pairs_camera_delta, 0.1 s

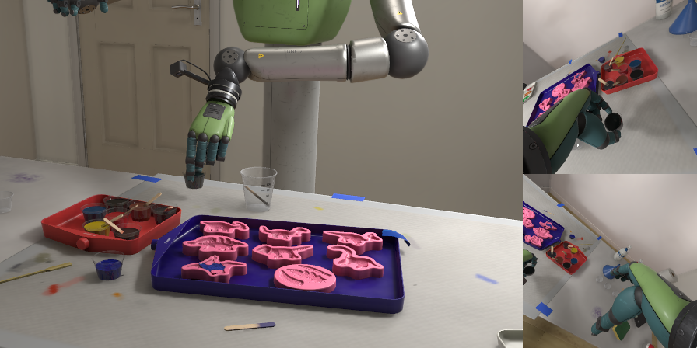R -332 -319 1184, -2 95 30, -29 28 -91, 96, tips 15 -12 123, 21 106 124, 4 106 125, -13 107 122, -28 104 102. L -125 -4 1163, -20 94 29, 15 -27 95, 22, tips 15 -21 125, 15 -72 125, 6 -44 67, -10 -42 59, -21 -41 54. Camera 400, 2 -95 -30

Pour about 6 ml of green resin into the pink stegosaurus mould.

R: position x=+0 y=+0 z=+0 | L: position x=+0 y=-19 z=-7 rotation rx=+0.1 ry=+0.0 rz=+0.0 grip=-15 thumb thumb_x=+1 thumb_y=-7 thumb_z=-1 index index_x=+1 index_y=+7 index_z=-1 middle middle_x=+0 middle_y=+0 middle_z=+0 ring ring_x=+1 ring_y=+1 ring_z=+1 little little_x=+0 little_y=+0 little_z=+0
